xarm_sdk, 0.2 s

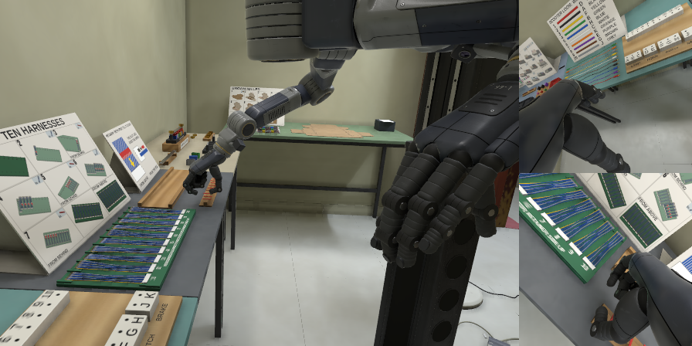R 373 -382 40, 0 0 -100, 100 -7 0, 19, tips 17 23 107, 17 71 108, 6 44 74, -10 40 66, -21 39 59. L 302 380 274, 0 0 -100, -100 0 0, 96, tips 15 12 123, 21 -106 124, 4 -106 125, -13 -107 122, -28 -104 102. Base. Camera 559 603 411, -33 -90 -28, -94 33 4
right.set_servo_cartesian([373.4, -382.2, 40.2, -179.8, -0.1, 85.8])
right.set_gripper_position(171)
right.move_thumb(17.1, 22.8, 106.6)
right.move_index(17.0, 70.6, 107.7)
right.move_middle(6.3, 43.6, 74.2)
right.move_ring(-9.8, 40.1, 66.1)
right.move_little(-21.2, 39.0, 59.5)
left.set_servo_cartesian([301.7, 380.0, 274.0, 179.9, 0.1, -90.0])
left.set_gripper_position(850)
left.move_thumb(15.0, 12.0, 123.1)
left.move_index(21.1, -105.7, 124.2)
left.move_middle(4.0, -106.2, 125.3)
left.move_ring(-12.5, -106.9, 121.5)
left.move_little(-28.1, -104.4, 102.2)
base.move(0.0, 0.0, 0.0)

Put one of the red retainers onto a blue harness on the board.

right.set_servo_cartesian([364.2, -403.4, 32.4, -180.2, 0.3, 77.3])
right.set_gripper_position(172)
right.move_thumb(17.0, 22.4, 106.6)
right.move_index(17.0, 70.6, 107.6)
right.move_middle(6.3, 43.5, 73.9)
right.move_ring(-9.9, 40.8, 65.2)
right.move_little(-20.9, 38.9, 59.5)
left.set_servo_cartesian([301.9, 380.1, 274.3, 179.9, 0.1, -90.0])
base.move(0.1, -0.2, 0.0)
